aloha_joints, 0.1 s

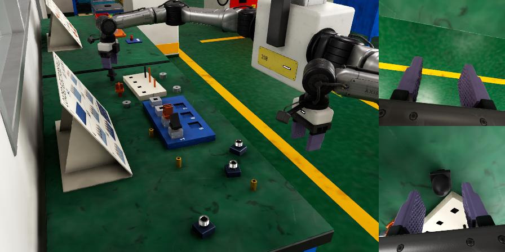R joints 89 66 -92 69 91 -86 49, 547 -580 85, 0 0 -100, -72 -69 0, 54. L joints 104 89 -96 136 96 -95 39, 322 391 149, 0 0 -100, -14 -99 0, 52. Torso joints 265. Base. Camera 951 906 630, -42 -76 -51, -88 48 0
[1.815, 1.548, -1.678, 2.371, 1.670, -1.661, 0.683, 0.55, 1.548, 1.153, -1.613, 1.200, 1.585, -1.506, 0.854, 0.57, 0.265, 0.000, 0.000, 0.000]

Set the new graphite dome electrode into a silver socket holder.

[1.815, 1.549, -1.678, 2.371, 1.670, -1.661, 0.683, 0.55, 1.499, 1.146, -1.613, 1.190, 1.584, -1.457, 0.878, 0.57, 0.265, 0.000, 0.000, 0.000]
